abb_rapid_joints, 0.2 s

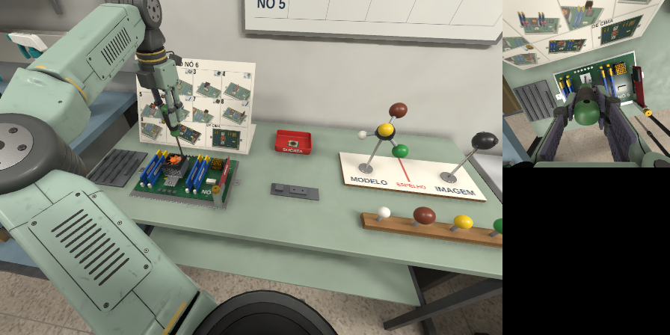R joints -70 110 82 70 73 104 13, 722 316 195, 0 1 -100, -28 -96 -1, 31. Torso joints 598. Base. Head 9 46. Camera 235 12 529, 69 11 -72, 15 -99 0
MoveAbsJ [-69.9,110.3,82.3,70.3,73.4,103.8,12.8], vmax, fine, tool0;
g_MoveTo 31.2;
Set_torso [598.1];
Set_base [0.0,0.0,0.0];
Set_head [8.7,45.8];

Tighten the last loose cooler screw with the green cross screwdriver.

MoveAbsJ [-69.9,108.5,80.3,70.0,75.4,105.0,42.9], vmax, fine, tool0;
g_MoveTo 21.7;
Set_base [0.0,0.2,0.0];
